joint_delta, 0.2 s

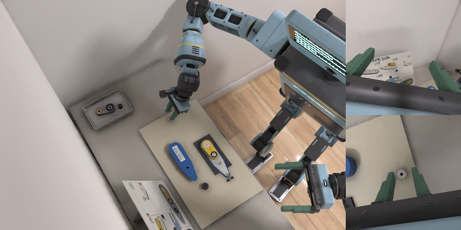R joints 74 82 -72 123 -129 64 67, 436 -424 57, 39 -11 -91, -28 -96 0, 34. L joints 80 32 -18 129 -125 68 15, 515 118 480, 72 -69 -7, -69 -71 -11, 110. Torso joints 424. Base. Camera 911 126 1444, -31 -34 -89, -73 69 -2

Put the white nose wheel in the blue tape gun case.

R499499500499500499498500 B500500500
